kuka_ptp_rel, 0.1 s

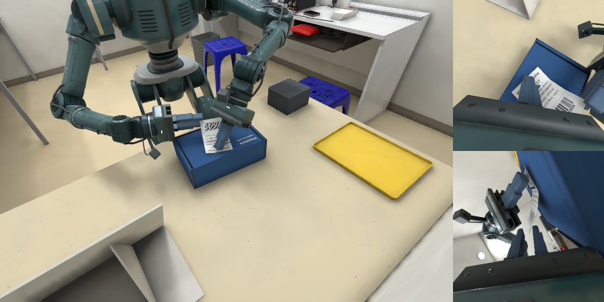R joints 24 36 -34 96 119 -47 32, 479 -56 129, 23 97 -10, -31 -2 -95, 18. L joints 77 18 -87 72 92 -52 -22, 570 -37 93, 18 -55 -81, -95 -32 0, 0. Torso joints 339. Base. Camera 1021 -218 518, -67 30 -68, 46 89 -7

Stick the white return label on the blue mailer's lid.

R: PTP_REL {A1 -0.07, A2 2.01, A3 0.75, A4 1.59, A5 1.14, A6 -0.15, A7 0.82}
R: GRIP(36.1)
L: PTP_REL {A1 0.75, A2 0.50, A3 0.08, A4 1.28, A5 -0.33, A6 -0.34, A7 1.18}
L: GRIP(3.8)
